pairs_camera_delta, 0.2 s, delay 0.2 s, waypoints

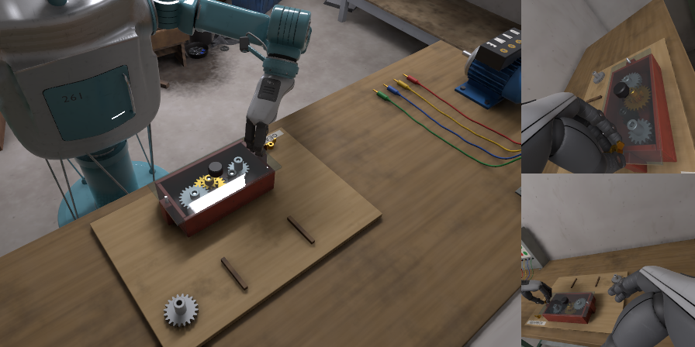R -426 -127 588, 60 -3 80, 54 75 -38, 96, tips 15 -12 123, 21 106 124, 4 106 125. L -2 -59 816, -4 69 72, 29 -68 67, 10, tips 15 -34 124, 25 -58 125, 6 -60 126. Camera 655, 3 -67 -74

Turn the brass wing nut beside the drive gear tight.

R: position x=+0 y=+0 z=+0 | L: position x=-4 y=+3 z=-24 rotation rx=-0.1 ry=+0.0 rz=+0.0 grip=+23 thumb thumb_x=+0 thumb_y=+11 thumb_z=+0 index index_x=-1 index_y=-13 index_z=+0 middle middle_x=+0 middle_y=-11 middle_z=+0
